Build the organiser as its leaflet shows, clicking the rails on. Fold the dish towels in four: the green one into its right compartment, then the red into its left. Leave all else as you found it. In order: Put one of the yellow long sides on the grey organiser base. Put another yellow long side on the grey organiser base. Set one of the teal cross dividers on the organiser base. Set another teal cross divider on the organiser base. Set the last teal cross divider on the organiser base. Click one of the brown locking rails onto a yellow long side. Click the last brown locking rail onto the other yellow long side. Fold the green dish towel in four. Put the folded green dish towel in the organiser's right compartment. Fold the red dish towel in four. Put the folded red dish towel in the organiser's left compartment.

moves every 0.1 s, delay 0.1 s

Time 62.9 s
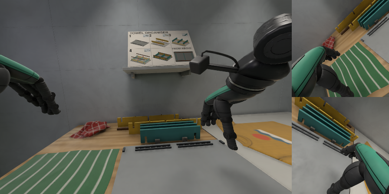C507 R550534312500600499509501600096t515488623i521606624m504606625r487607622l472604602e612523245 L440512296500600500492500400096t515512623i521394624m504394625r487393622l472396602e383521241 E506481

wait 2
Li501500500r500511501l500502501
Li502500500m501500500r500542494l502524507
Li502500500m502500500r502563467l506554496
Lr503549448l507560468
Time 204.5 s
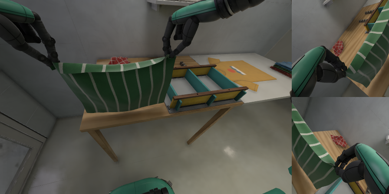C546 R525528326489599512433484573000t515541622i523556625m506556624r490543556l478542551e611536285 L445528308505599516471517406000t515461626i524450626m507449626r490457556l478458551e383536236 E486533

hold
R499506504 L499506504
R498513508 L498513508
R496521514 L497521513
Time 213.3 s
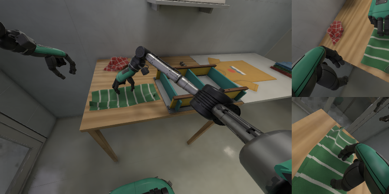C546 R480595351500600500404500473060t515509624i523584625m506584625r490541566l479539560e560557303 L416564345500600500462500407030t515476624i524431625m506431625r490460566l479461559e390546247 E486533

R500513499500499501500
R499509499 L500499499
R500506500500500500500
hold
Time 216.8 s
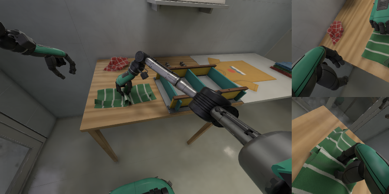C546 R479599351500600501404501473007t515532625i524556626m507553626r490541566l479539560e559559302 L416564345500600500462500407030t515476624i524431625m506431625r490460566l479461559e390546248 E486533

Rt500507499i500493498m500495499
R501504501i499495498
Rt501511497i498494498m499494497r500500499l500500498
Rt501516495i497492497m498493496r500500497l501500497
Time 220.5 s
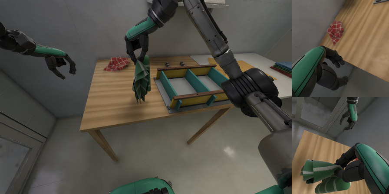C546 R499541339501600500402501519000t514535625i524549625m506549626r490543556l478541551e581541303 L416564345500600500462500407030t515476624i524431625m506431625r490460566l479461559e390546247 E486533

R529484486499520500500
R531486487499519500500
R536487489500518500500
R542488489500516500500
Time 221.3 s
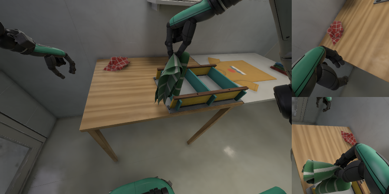C546 R530531329500600500423500563000t514535625i524549625m506549626r490543556l478541551e608537288 L416563345500600500462500407030t515476624i524431625m506431625r490460566l479461559e390546247 E486533

R557500497499511499500e538486450
R556500498500512499500
R557499497500512500500
R556501497500511500500
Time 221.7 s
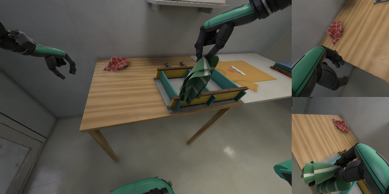C546 R554531328500600500434500575000t514535625i524549625m506549626r490543556l478541551e624531267 L416564345500600500462500407030t515476624i524431625m506431625r490460566l479461559e390546247 E486533

R557500498500511499500e513465438
R557500498500512499500e505474448
R557499498500512500500
R557500498500512500500
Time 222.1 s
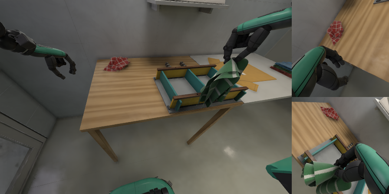C546 R578531327501600500447500585000t514535625i524549625m506549626r490543556l478541551e630517242 L416564345500600500462500407030t515476624i524431625m506431625r490460566l479461559e390546248 E486533

R557500497500511500500
R557500497499511500500
R556500498499512500500
R555504499500512499500
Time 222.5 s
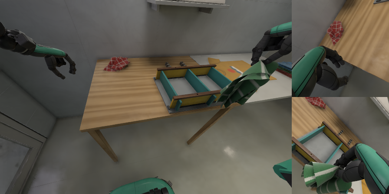C546 R602531326500600500462500592000t514535625i524549625m506549626r490543556l478541551e629513229 L416564345500600500462500407030t515476624i524431625m506431625r490460566l479461559e390546247 E486533

R549516500500510499500
R539530502500508499500
R521543508500505499500
R505548513501502499500
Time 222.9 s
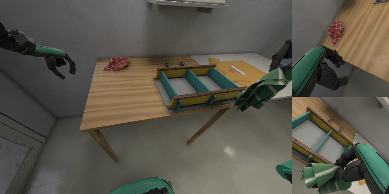C546 R622538326500600499476501597000t514535625i524549625m506549626r490543556l478541551e629513223 L416564345500600500462500407030t515476624i524431625m506431625r490460566l479461559e390546248 E486533

R494543523505500501500
R491533531509500502500
R490523537511500502500
R490518540511500502500
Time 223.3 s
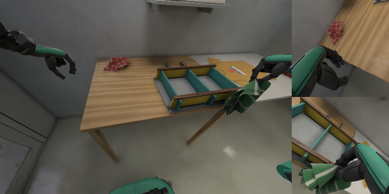C546 R622555335499600505478494597000t514535625i524549625m506549626r490543556l478541551e630515226 L416564345500600500462500407030t515476624i524431625m506431625r490460566l479461559e390546247 E486533

R490514540510500502500
R490513537508500502500
R490511535507500501500
R491511535506500501500
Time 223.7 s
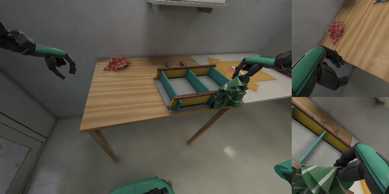C546 R618562351496598518478481596000t514535625i524549625m506549626r490543556l478541551e631519236 L416564345500600500462500407030t515476624i524431625m506431625r490460566l479461559e390546247 E486533

R491511535506500501500
R491511535506500501500
R491511534507500501500
R492513533506501501500
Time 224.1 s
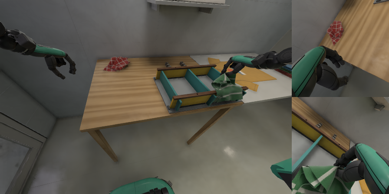C546 R615567366494597526478474594000t514535625i524549625m506549626r490543556l478541551e630525248 L416564345500600500462500407030t515476624i524431625m506431625r490460566l479461559e390546247 E486533

R493516530505501501500
R493518528504500501500
R494520524
R495521521
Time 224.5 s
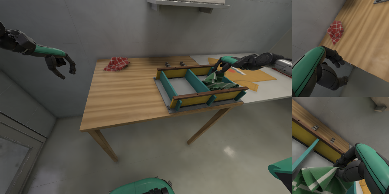C546 R612574379493594532479467592000t514535625i524549625m506549626r490543556l478541551e627531258 L416564345500600500462500407030t515476624i524431625m506431625r490460566l479461559e390546247 E486533

R495523519
R495523519
R495523518
R496522517
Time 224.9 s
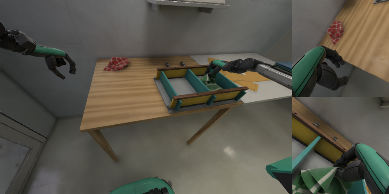C546 R610583388493594532479467592000t514535625i524549625m506549626r490543556l478541551e623537267 L416564345500600500462500407030t515476624i524431625m506431625r490460566l479461559e390546247 E486533

R497519514
R498514511
R499507506t502510496i499499499m500498497r500499502l500500501
Rt502500499i500509501m501508499r500498506l501498506
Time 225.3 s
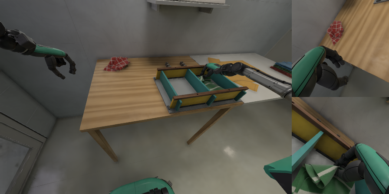C546 R608591394493594533479467592000t514535625i524549625m506550626r490543556l478541551e619542274 L416564345500600500462500407030t515476624i524431625m506431625r490460566l479461559e390546247 E486533

Rt501493499i501516501m501514499l501498505
Rt501491500i500516500m500514499l500499506
Ri499509499m500509500r500500502
Rt500497500i499502499m500503500r500500502l500500502
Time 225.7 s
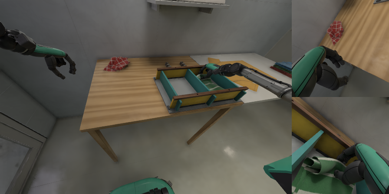C546 R608592395493594533479466592017t515531624i525563626m507563625r490541562l479539557e619542274 L416564345500600500462500407030t515476624i524431625m506431625r490460566l479461559e390546247 E486533

Rr500500502l501500501
Rr500500502
Rr500500502
Rr500500502
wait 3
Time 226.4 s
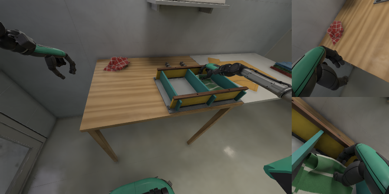C546 R608592395493594533479466592023t515528624i524565625m507566625r490541566l479539559e619542274 L416564345500600500462500407030t515476624i524431625m506431625r490460566l479461559e390546247 E486533

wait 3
R501493499
R501486498
R501478497
R500474496
R501469496
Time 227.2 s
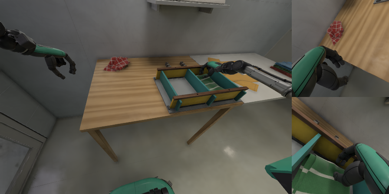C546 R609587394493594533479466592023t515528624i524565625m507566625r490541566l479539559e620540273 L416564345500600500462500407030t515476624i524431625m506431625r490460566l479461559e390546247 E486533

R501465496
R502461495e505486493
R502460494
R502465495
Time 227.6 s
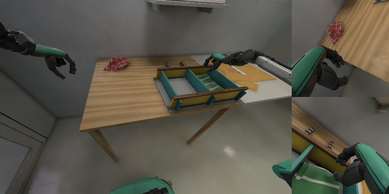C546 R609573392493594533479466592023t515528624i524565625m507566625r490541566l479539559e622536271 L416564345500600500462500407030t515476624i524431625m506431625r490460566l479461559e390546247 E486533

R500474496
R500486498
hold
hold
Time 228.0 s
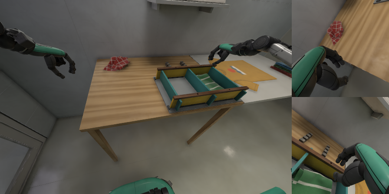C546 R609561391493594533479466592023t515528624i524565625m507566625r490541566l479539559e622533270 L416563345500600500462500407030t515476624i524431625m506431625r490460566l479461559e390546247 E486533

hold
hold
R491499495499500500500 L507502507500503500500t500501500
R480499489498500500500t500499500i500501500m500501500 L516506515500508500500i500499500m500499500
R467499482497500499500 L526510525500512500500
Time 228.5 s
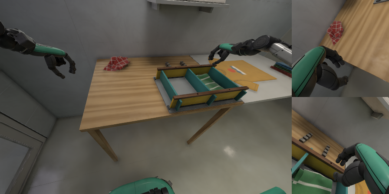C546 R608561390493594532479467592023t515528624i524565625m507566625r490541566l479539559e623533269 L417564346500600500461500408030t515476624i524431625m506431625r490460566l479461559e391546249 E486533

R457499477495500499500i500502500m500502500 L532511532501515500500t500502500i500498500m500498500
R453498474494500499500t500499500 L535513536501517500500
R452497474495500499500t500499500 L535514537501517500500t500502500i500498500m500498500
R454498474495500499500 L533515536501517500500
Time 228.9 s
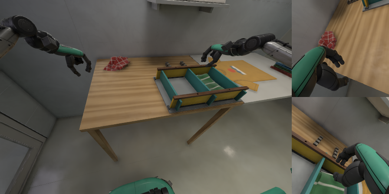C546 R592561381494596527479473594026t515527624i524567625m507567625r490541566l479539559e625531265 L429568358500600500443500418034t515477624i524429625m506429625r490460566l479461559e402546262 E486533

R454498474494500499500t500498500i500501500m500501500 L529517533501516501500
R454498475494500499500 L519523527501511501500
R455497476495500499500 L509527522
R469498483 L502521513e525487510
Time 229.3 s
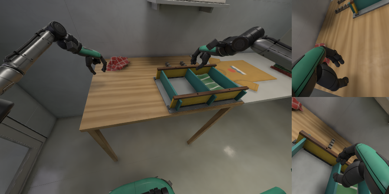C546 R573560370496598520479480596028t515525624i524568625m507568625r490541566l479539559e624531266 L441576372500600499427500432036t515478624i524428625m506428625r490460566l479461559e422540276 E486533

Le507490503
hold
Le495494499
R500500500
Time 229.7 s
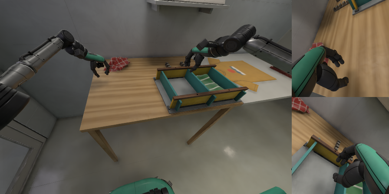C546 R565561366497598518479482596029t515525624i524568625m507569625r490541566l479539559e623532268 L441582375500600500426500432036t515478624i524428625m506428625r490460566l479461559e428537279 E486533

L498500500e497492500
Le497492501
hold
Le499493500
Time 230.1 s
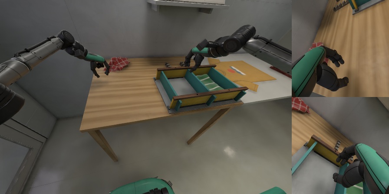C546 R565561366496598517479482596029t515525624i524568625m507569625r490541566l479539559e623532268 L441582375500600500426500432036t515478624i524428625m506428625r490460566l479461559e427534278 E486533

hold
R499499499499500500500i500501500m500501500 L499500500e501491502
R484500491498500500500 L499506502
R466499482496500499500t500499500i500502500m500502500 L498511505
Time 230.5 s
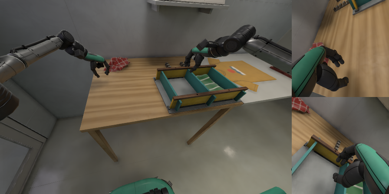C546 R565561366496599517479483596029t515525624i524569625m507569625r490541566l479539559e623532268 L442583375500600500426500432036t515478624i524428625m506427625r490460566l479461559e427531278 E486533

R454498476495500499500 L500512502e531513509
R452497474495500499500t500498500i500502500 L500506500
R452497473495500499500m500501500e485501524
R452498473495500499500t500498500m500501500e480500527 Le500500500
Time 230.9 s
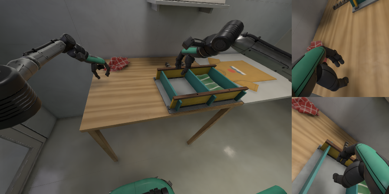C546 R548560357497599511479489597032t515524624i524571625m507571625r490541566l479539559e619533274 L441586376500600500426501432036t515478624i524428625m506428625r490460566l479461559e436534281 E486533

R452498474495500498500
R454498475494499499500i500501500m500501500
R461499478495499499500
R470498484497500499500
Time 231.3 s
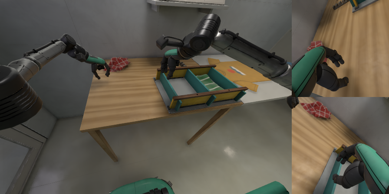C546 R529560346499600503478496598035t514522624i524572625m507572625r490541566l479539559e610534286 L441586376500600500426500432036t515478624i524428625m506428625r490460566l479461559e436534281 E486533

R483499490
R494499496499500500500
hold
hold
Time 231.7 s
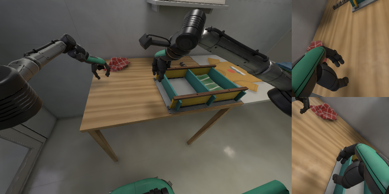C546 R520559341500600501478499598035t514522624i524572625m507572625r490541566l479539559e604535291 L441586376500600500426500432036t515478624i524428625m506428625r490460566l479461559e436534281 E486533

R500500500
hold
B501500500
B504500500
B510500500
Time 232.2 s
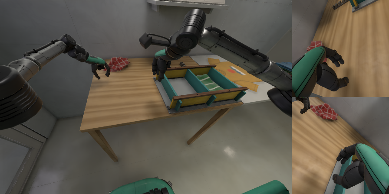C546 R520559342500600500478500598035t514522624i524572625m507572625r490541566l479539559e604535291 L441586376500600500426500432036t515478624i524428625m506428625r490460566l479461559e436534281 E486533

B517499500
B523499499
B527499499
B531499499
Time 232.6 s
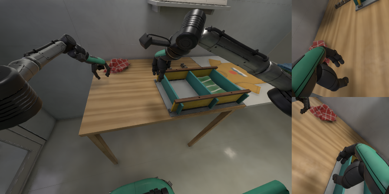C546 R521559342500600501478499598035t514522624i524572625m507572625r490541566l479539559e604535292 L441586377500600501426500432036t515478624i524428625m506428625r490460566l479461559e436534281 E486533

B533499500
B535499499
B535498499
B535498499
